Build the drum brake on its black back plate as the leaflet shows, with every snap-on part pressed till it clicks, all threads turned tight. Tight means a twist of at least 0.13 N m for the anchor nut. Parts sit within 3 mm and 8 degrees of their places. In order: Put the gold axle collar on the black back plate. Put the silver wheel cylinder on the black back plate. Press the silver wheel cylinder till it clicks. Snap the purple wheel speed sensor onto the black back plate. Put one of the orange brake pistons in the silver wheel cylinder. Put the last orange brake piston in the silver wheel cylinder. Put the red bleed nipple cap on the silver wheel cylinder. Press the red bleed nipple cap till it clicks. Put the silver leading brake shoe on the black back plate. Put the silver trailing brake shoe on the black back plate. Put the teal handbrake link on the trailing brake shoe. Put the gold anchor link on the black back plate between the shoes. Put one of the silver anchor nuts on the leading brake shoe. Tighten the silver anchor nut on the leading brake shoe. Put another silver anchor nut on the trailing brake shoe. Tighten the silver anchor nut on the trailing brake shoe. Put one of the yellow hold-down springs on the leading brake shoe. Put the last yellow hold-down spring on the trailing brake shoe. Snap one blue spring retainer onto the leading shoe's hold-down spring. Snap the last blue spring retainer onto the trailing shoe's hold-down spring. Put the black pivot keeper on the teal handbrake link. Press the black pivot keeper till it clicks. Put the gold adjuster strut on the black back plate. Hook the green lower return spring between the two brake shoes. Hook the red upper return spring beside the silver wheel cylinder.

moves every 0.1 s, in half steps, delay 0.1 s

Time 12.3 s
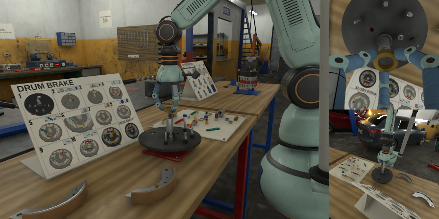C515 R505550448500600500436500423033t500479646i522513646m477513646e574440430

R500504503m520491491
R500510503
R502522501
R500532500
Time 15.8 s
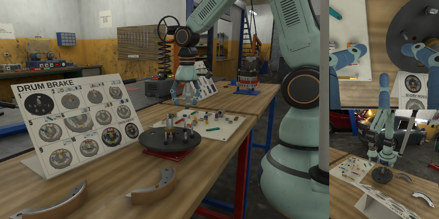C515 R522552476499600499413499451061t500461647i534519647m467520647e579439435

R561502590501536498500
R559504588501534498500
R558504587501534498500
R561504590501536498500
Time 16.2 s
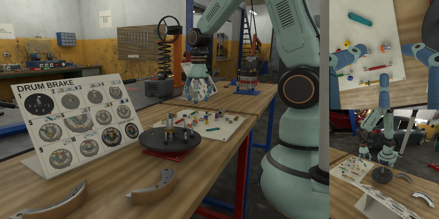C515 R537552498500600499402499480062t500461647i534519647m467520647e580440443

R559504588503536500500
R559504588503534500500
R558504587501534498500
R559508588501536498500
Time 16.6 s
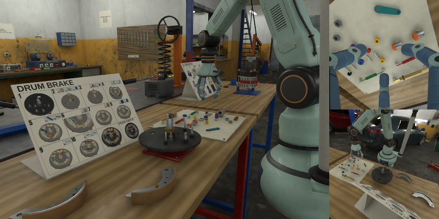C515 R550553518499600500400499506062t500461647i534519647m467520647e581444453

R558512590501536498500
R558516587501534498500
R558522587501534498500
R553532580501532498500
